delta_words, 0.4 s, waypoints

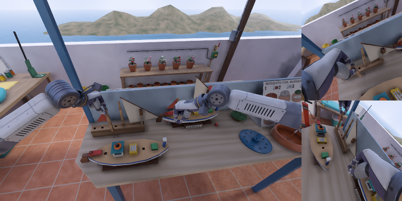R 135 444 406, -12 99 -4, -80 -7 59, 0, tips 13 41 123, 18 52 125, 6 44 68, -10 41 61, -22 40 55. L -222 402 433, 30 95 5, 14 1 -99, 0, tips 15 -36 124, 17 -57 126, 7 -44 64, -9 -41 58, -20 -38 57. Base. Camera 641, 0 61 79, 100 0 0

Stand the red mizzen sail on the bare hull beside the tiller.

R right 0 tipaway 0 open 1t501503499i500497499m500500500r500500500l500500500 L up 10 near 113 tipleft 1t502485495i502516494m500500500r500501500l500499500 B500500500
